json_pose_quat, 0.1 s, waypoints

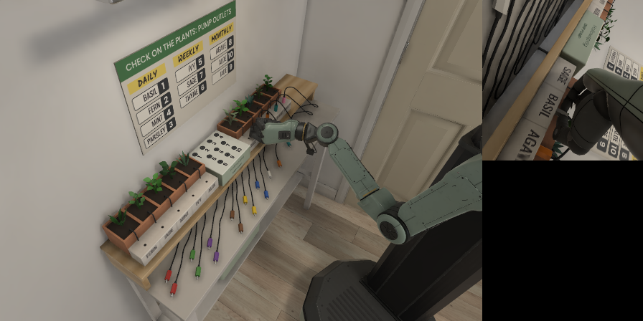R 180 -660 155, -2 -99 -15, 100 -2 2, 2, tips 22 41 128, 25 69 131, 8 54 76, -13 52 68. Base. Camera 733 48 884, -39 -57 -72, -83 56 0
{"arm": {"position": [0.180, -0.660, 0.155], "rotation": [0.461, 0.549, 0.525, -0.459], "gripper": 0.002, "thumb": [0.022, 0.041, 0.128], "index": [0.025, 0.069, 0.131], "middle": [0.008, 0.054, 0.076], "ring": [-0.013, 0.052, 0.068]}, "base": [0.000, 0.000, 0.000]}

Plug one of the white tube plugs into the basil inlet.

{"arm": {"position": [0.180, -0.657, 0.155], "rotation": [0.460, 0.549, 0.525, -0.459], "gripper": 0.008, "thumb": [0.022, 0.035, 0.128], "index": [0.023, 0.073, 0.131], "middle": [0.008, 0.053, 0.076], "ring": [-0.013, 0.051, 0.068]}}
